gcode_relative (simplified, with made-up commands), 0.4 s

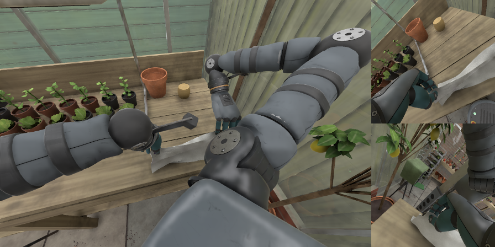R 106 -367 115, -14 13 -98, -72 66 19, 0, tips 15 45 122, 20 58 125, 4 57 124, -12 55 122, -28 56 109. L 268 -180 106, -12 13 -99, -73 66 17, 0, tips 17 -46 121, 21 -59 125, 4 -57 123, -12 -55 122, -28 -57 109. Camera 93 -69 467, 34 -55 -77, -85 -52 0

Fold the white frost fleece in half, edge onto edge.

T1 G91 G1 X25.1 Y-23.9 Z-34.2 A-0.3 B-0.1 C0.0 S0.0
T1 M100 (ring) 0.0 -0.9 0.0
T2 G91 G1 X21.8 Y-18.8 Z-31.0 A-1.4 B-0.7 C0.0 S0.0
